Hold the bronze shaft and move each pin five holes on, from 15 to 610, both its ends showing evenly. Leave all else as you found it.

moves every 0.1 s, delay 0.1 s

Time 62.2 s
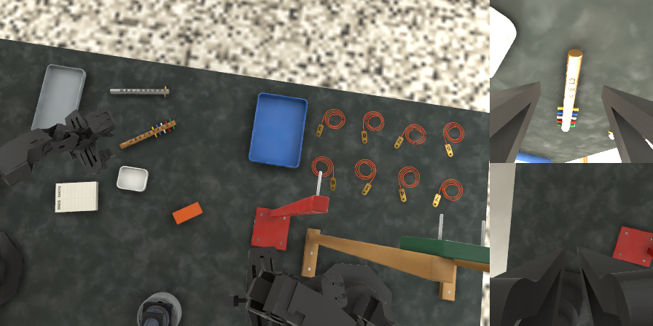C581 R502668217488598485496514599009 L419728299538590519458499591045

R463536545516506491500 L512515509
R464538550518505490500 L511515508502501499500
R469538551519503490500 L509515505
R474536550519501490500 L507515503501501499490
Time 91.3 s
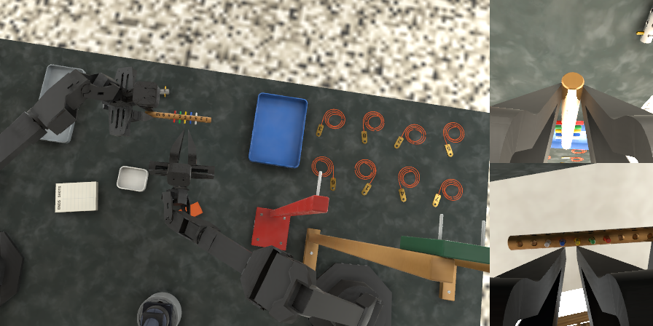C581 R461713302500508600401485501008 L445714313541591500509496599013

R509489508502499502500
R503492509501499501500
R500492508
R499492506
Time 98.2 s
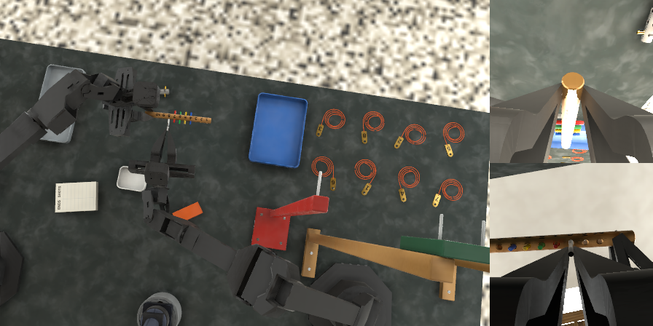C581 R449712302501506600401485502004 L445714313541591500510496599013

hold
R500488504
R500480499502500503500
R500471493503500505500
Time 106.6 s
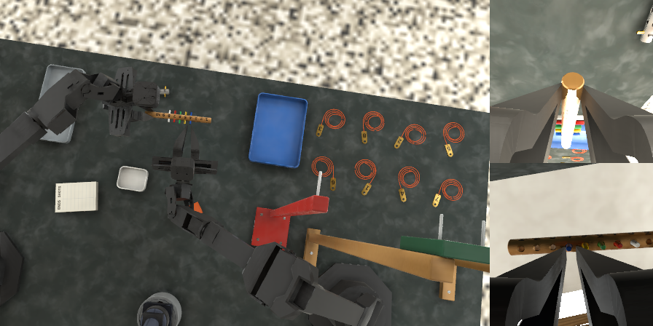C581 R461713305500508600401485501007 L445714313541591500510496599013

hold
R499491504
R500491506
R500492507
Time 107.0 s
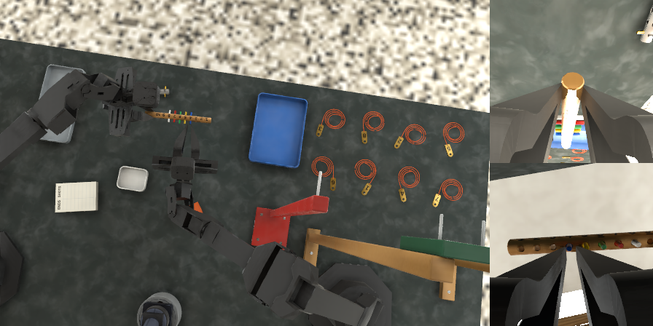C581 R462713305500508600401485501007 L445714313541591500510496599013

R499492508
R499492508
R499492508
R498492507
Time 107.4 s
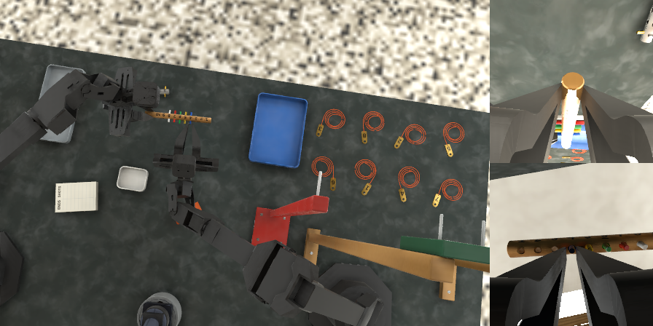C581 R462713306500508600401485501007 L445714313541591500510496599013

R498491505501500502497
R497491504
hold
hold
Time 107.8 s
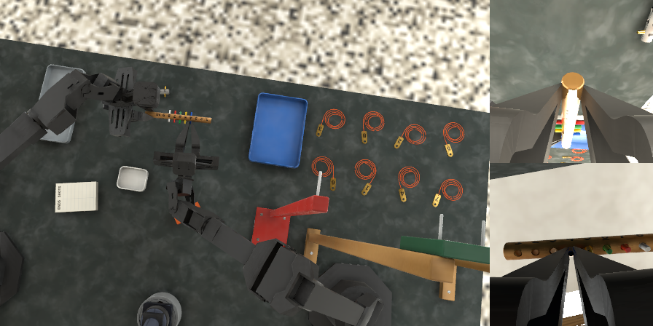C581 R462713307500508600401485501003 L445714313541591500510496599013

hold
hold
R499482500502500503500
R499473498503500505500
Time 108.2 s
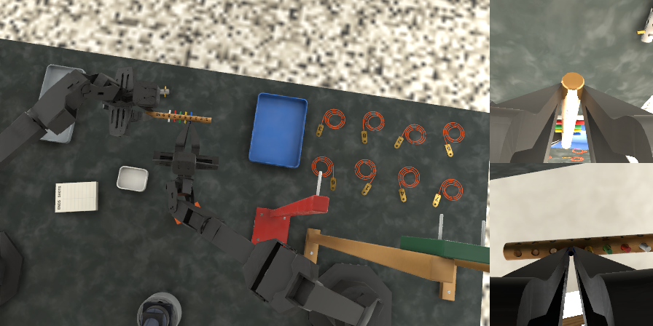C581 R462713307500508600401485501003 L445714313541591500510496599013

R499472497
R498472495
R498472492
R497472490
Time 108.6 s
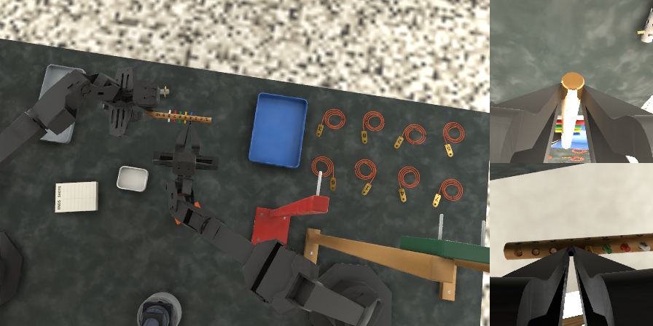C581 R462713307500508600401484501003 L445714313541591500510496599013

R497472488
R497472486
R497472484
R497472483
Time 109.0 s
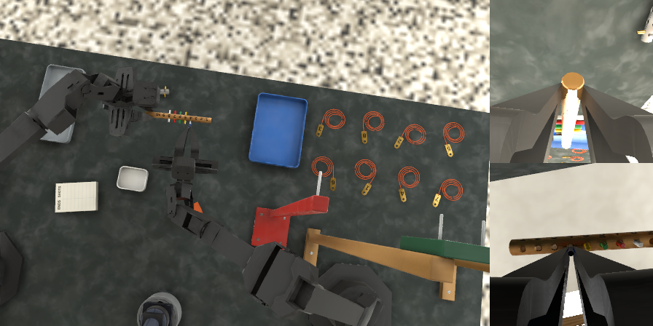C581 R462713304500508600401485502003 L445714313541591500510496599013

R496471483
R496471484
R494468488
R493467492503500506500
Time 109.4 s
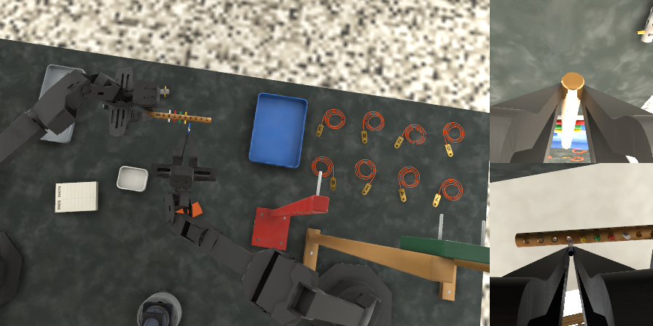C581 R461713300500508600401484501003 L445714313541591500510496599013

R493475495503500504500
R492483497502500502500
R493486499
hold
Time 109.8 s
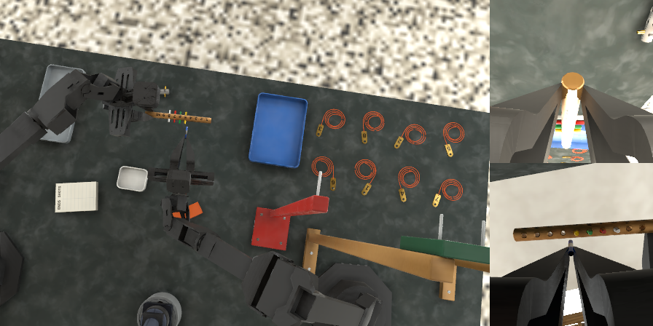C581 R460711298500508600401484501003 L445714313541591500510496599013

hold
hold
R493490500
R487490501
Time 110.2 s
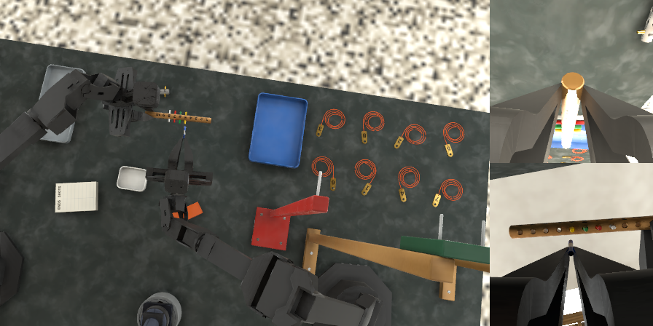C581 R459711298500508600401484501003 L445714313541591500510496599013

R480490501502500501500
R475491501
R473491501
R473491501502500502500
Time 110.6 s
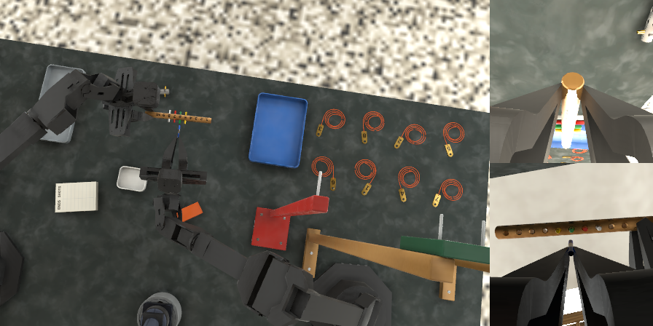C581 R455710298500507600401485501003 L445714313541591500510496599013

R478491501
R483491501
R488492503
R491492507
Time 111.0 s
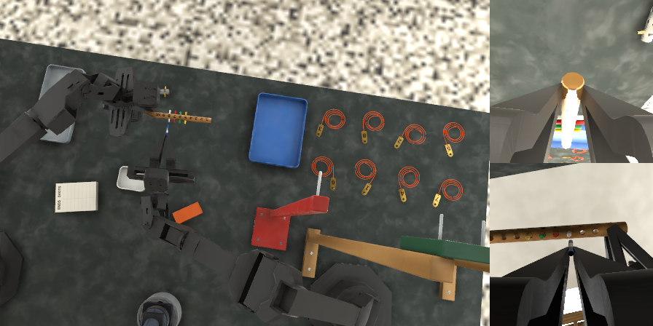C581 R448710299500507600401484501003 L445714313541591500510496599013

R493491508502500501500
R495491509
R496490509
R497490508
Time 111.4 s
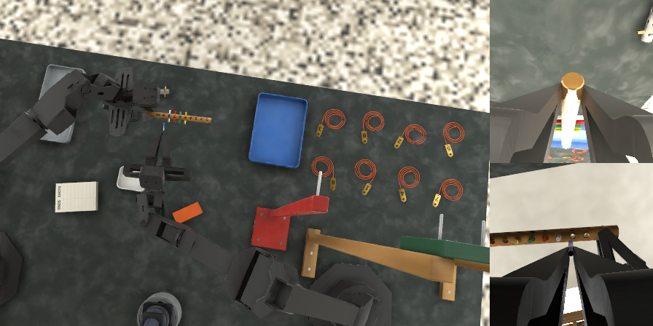C581 R446711300500506600401485501003 L445714313541591500510496599013

hold
R498490505
hold
hold
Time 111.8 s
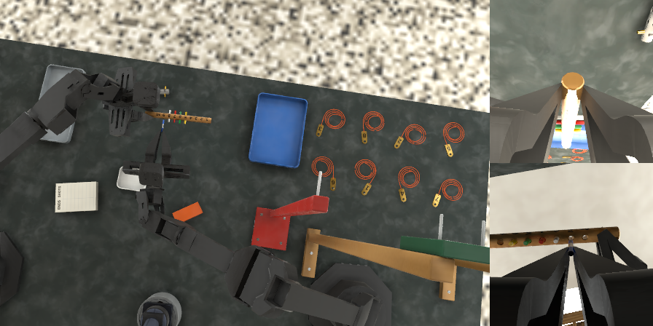C581 R446711301500506600401485501003 L445714313541591500510496599013

hold
R498491504
R498492505
hold
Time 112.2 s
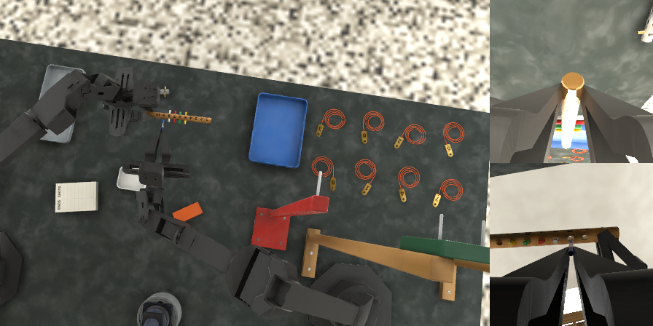C581 R446711302500506600401485501003 L445714313541591500510496599013

R498491505
R497490505
R497490505
R498490506
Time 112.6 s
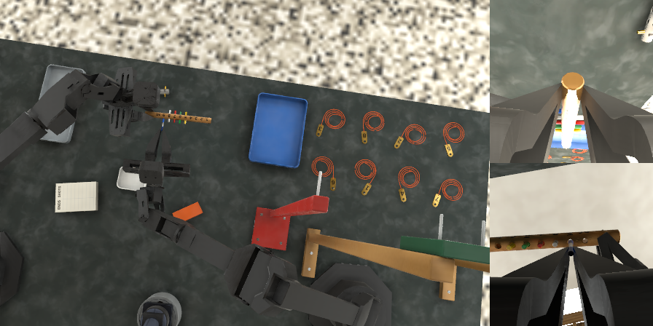C581 R446711302500506600401485501003 L445714313541591500510496599013

R499490506
R499490506
hold
hold
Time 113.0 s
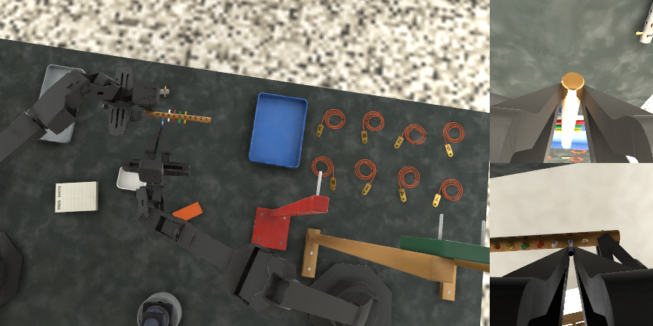C581 R446711303500506600401485501003 L445714313541591500510496599013

hold
R500490505
R501491505
R501491506
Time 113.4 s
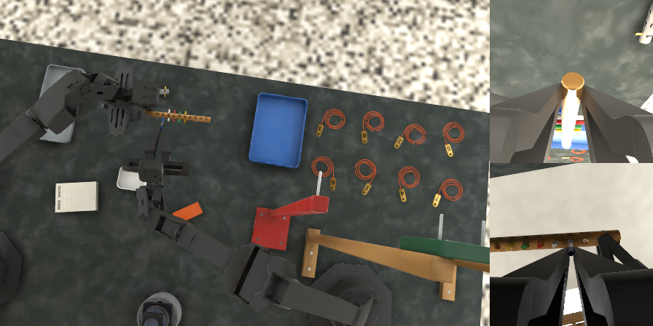C581 R445711303500506600401485501003 L445714313541591500509496599013

R500491507
R499491506
R499490506
hold
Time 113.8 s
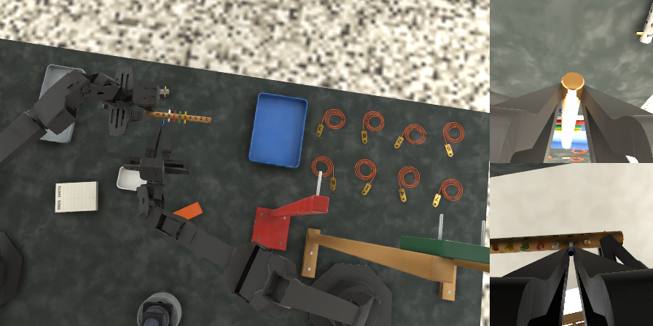C581 R446711304500506600401485501003 L445714313541591500510496599013

hold
R498490503
hold
hold
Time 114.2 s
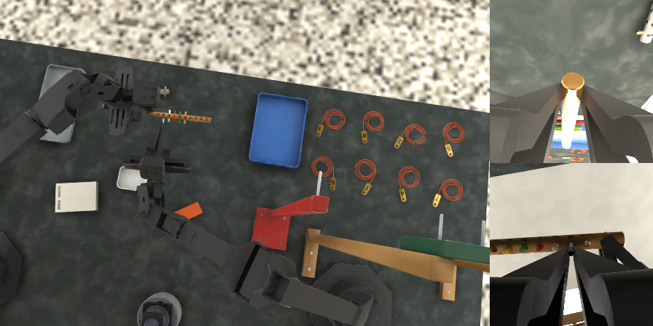C581 R446711305500506600401485501003 L445714313541591500510496599013

R498490503
R499490504
R499489505
R499489506
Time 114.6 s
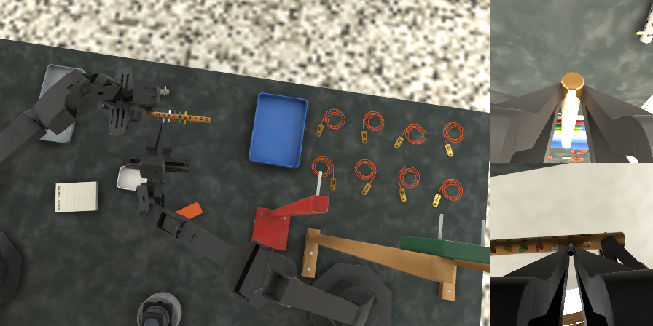C581 R446711305500506600401485501003 L445714313541591500510496599013

R500489508
R500489509
R500489510
R500489510
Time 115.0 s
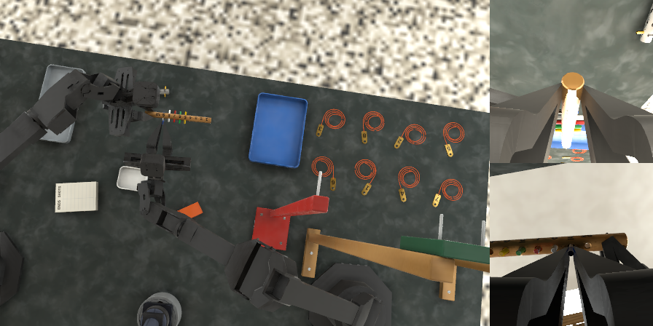C581 R446711306500506600401485501003 L445714313541591500510496599013

hold
R499489507
hold
hold
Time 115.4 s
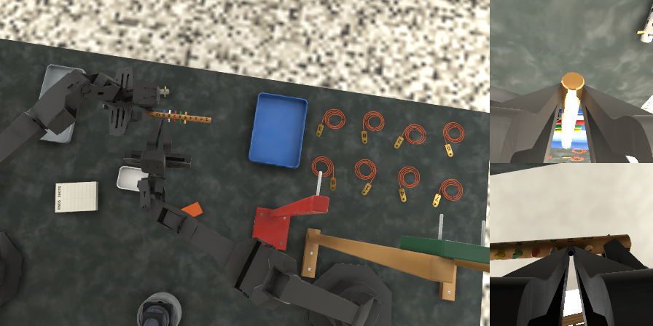C581 R446711308500506600401485501003 L445714313541591500510496599013

hold
hold
R499489503502500502506
hold
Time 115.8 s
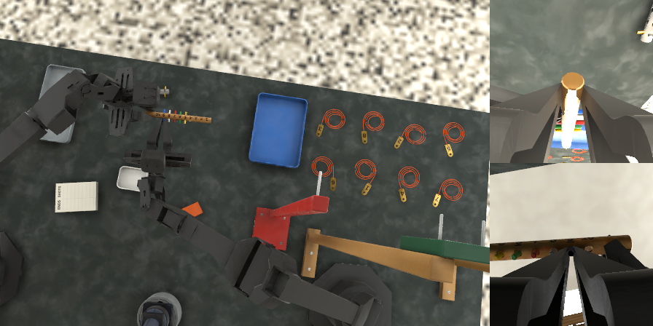C581 R446711308500506600401485501003 L445714313541591500510496599013

hold
hold
R499483501
R499474499502500504500
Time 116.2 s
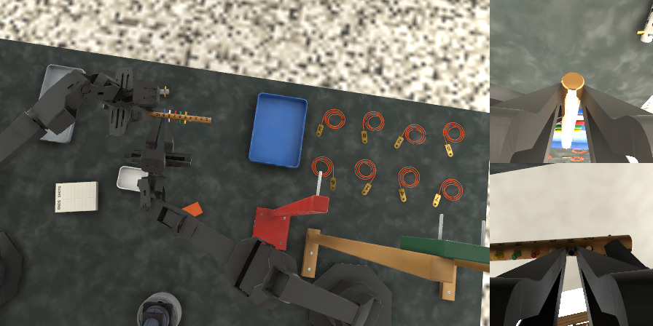C581 R446711308500506600401485501008 L445714313541591500510496599013

R499469496503500505500
R499468495
R499468493
R499468492
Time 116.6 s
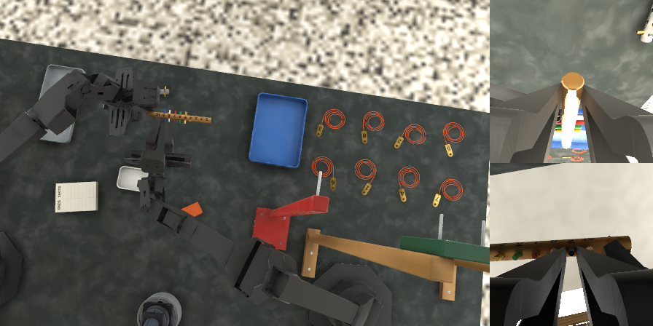C581 R446711308500506600401485501008 L445714313541591500510496599013

R500468490
R500469487
R505470487
R513471489502500505500
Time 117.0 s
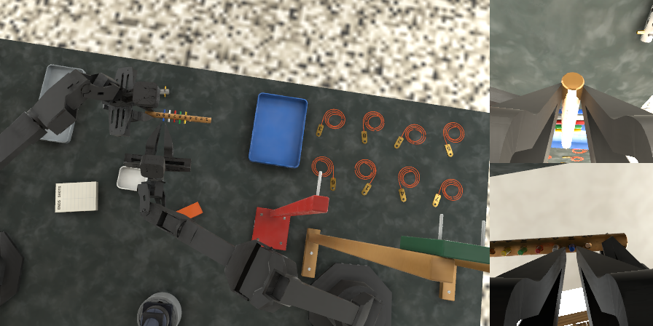C581 R446711305500506600401485501008 L445714313541591500510496599013

R521472492
R528473495502499505500
R529474499
R527475503502499504500
